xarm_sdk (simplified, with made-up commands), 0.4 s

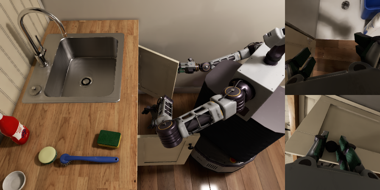R 541 26 602, 69 73 1, 0 1 -100, 33. L 427 454 467, 26 51 -82, 90 -44 0, 112. Camera -31 941 1792, 40 -39 -83, -71 -70 -1
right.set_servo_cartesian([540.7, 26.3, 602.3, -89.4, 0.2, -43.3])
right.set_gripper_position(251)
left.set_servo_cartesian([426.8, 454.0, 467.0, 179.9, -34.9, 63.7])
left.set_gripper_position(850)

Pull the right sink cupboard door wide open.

right.set_servo_cartesian([591.6, -66.4, 599.9, -90.0, -0.1, -53.9])
right.set_gripper_position(1)
left.set_servo_cartesian([427.1, 454.0, 466.5, 179.9, -34.9, 63.6])
